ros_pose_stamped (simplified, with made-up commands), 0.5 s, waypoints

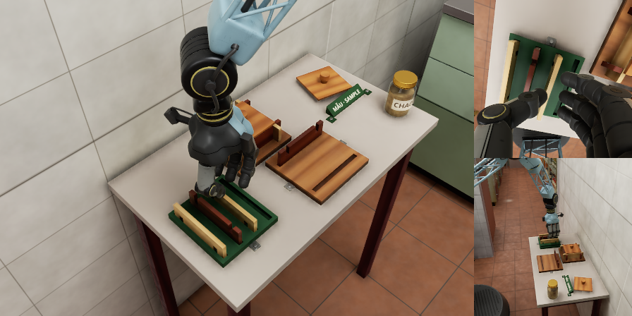R 702 -45 89, -1 -6 -100, -2 -100 6, 17, tips 0 -21 176, 30 19 178, 0 19 178, -30 19 178. Camera 380 439 766, 35 -59 -73, -87 -49 -3
pose: {position: {x: 0.7017, y: -0.0447, z: 0.0893}, orientation: {x: 0.999, y: -0.010, z: -0.005, w: 0.031}}
gripper: {position: 0.0168}
thumb: {thumb_x: 0.0000, thumb_y: -0.0207, thumb_z: 0.1756}
index: {index_x: 0.0303, index_y: 0.0193, index_z: 0.1780}
middle: {middle_x: 0.0000, middle_y: 0.0193, middle_z: 0.1780}
ring: {ring_x: -0.0303, ring_y: 0.0188, ring_z: 0.1785}

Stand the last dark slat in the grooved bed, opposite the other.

pose: {position: {x: 0.7150, y: -0.0022, z: 0.0804}, orientation: {x: 0.990, y: -0.140, z: -0.007, w: 0.024}}
gripper: {position: 0.0171}
thumb: {thumb_x: 0.0000, thumb_y: -0.0212, thumb_z: 0.1758}
ring: {ring_x: -0.0303, ring_y: 0.0187, ring_z: 0.1785}
